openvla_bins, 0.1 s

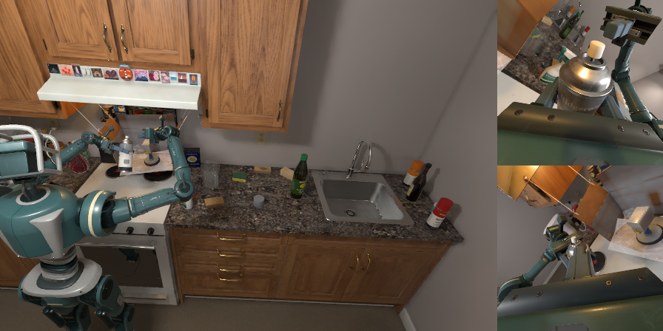R -556 -152 1374, -89 2 46, 46 2 89, 0. L -630 -73 1403, 94 33 10, 9 5 -99, 66. Base. Camera 2058, 6 -82 -56

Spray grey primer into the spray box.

128 128 128 128 128 128 0 129 128 129 128 128 128 131 128 128 128
